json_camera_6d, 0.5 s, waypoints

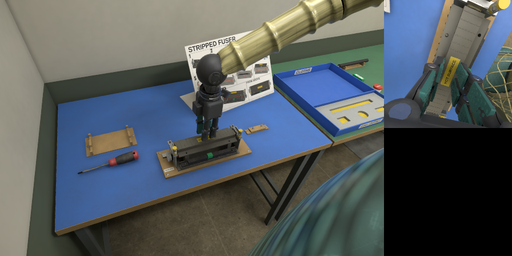R 48 11 803, -3 72 69, 42 64 -65, 24. Base. Camera 671, 3 -72 -69
{"arm": {"position": [0.048, 0.011, 0.803], "rotation": [0.909, -0.271, 0.318, 0.416, 0.636, -0.650], "gripper": 0.024}, "base": [0.000, 0.000, 0.000]}

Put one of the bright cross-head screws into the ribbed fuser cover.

{"arm": {"position": [0.114, -0.063, 0.857], "rotation": [0.493, -0.589, 0.640, 0.870, 0.357, -0.341], "gripper": 0.024}, "base": [0.000, 0.000, 0.000]}
